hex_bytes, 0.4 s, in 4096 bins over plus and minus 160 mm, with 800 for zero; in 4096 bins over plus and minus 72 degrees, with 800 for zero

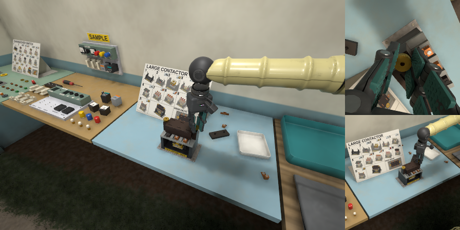R 97 416 479, 1 100 0, -97 1 -25, 21. Base. Camera 579, 0 60 80, 100 0 0

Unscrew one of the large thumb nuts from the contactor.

8008007FC80180459EDA8800800800
